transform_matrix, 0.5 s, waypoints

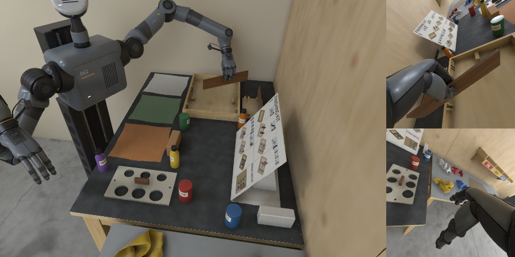R 337 -401 1067, 0 0 -100, 100 0 0, 96, tips 17 -13 122, 29 106 123, 6 107 125, -18 107 121. L 389 629 965, 0 0 -100, -83 56 0, 2, tips 17 -36 124, 24 -54 125, 6 -54 124, -13 -53 121. Base. Camera 1054 -528 1679, -47 61 -64, 78 62 1
right matrix: -0.002 1.000 0.002 0.337 1.000 0.002 -0.001 -0.401 -0.001 0.002 -1.000 1.067; gripper: 0.096; thumb: 0.017 -0.013 0.122; index: 0.029 0.106 0.123; middle: 0.006 0.107 0.125; ring: -0.018 0.107 0.121
left matrix: -0.557 -0.830 0.004 0.389 -0.830 0.557 0.000 0.629 -0.002 -0.003 -1.000 0.965; gripper: 0.002; thumb: 0.017 -0.036 0.124; index: 0.024 -0.054 0.125; middle: 0.006 -0.054 0.124; ring: -0.013 -0.053 0.121
base: 0.000 0.000 0.000

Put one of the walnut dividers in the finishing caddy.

left matrix: -0.853 -0.523 0.001 0.320 -0.523 0.853 0.003 0.625 -0.002 0.002 -1.000 0.955; gripper: 0.000; thumb: 0.021 -0.065 0.111; index: 0.022 -0.035 0.116; middle: 0.006 -0.049 0.121; ring: -0.013 -0.049 0.119
